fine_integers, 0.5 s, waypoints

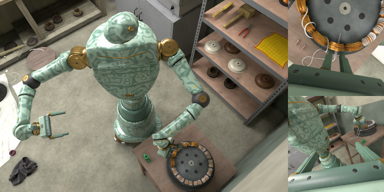R 351 -345 319, -22 96 -18, 97 20 -13, 110. L 505 217 123, 12 28 -95, 86 -50 -4, 21. Base. Camera 809 109 1380, -48 -1 -88, 6 100 -5
35052,-34523,31940,-12362,-13590,-8658,11000,50504,21672,12346,-25502,-14534,-3668,2072,0,0,0

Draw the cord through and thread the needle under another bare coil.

34986,-34490,31926,-12320,-13510,-8719,11000,51170,22566,15865,-25505,-14550,-3697,2072,5,0,0
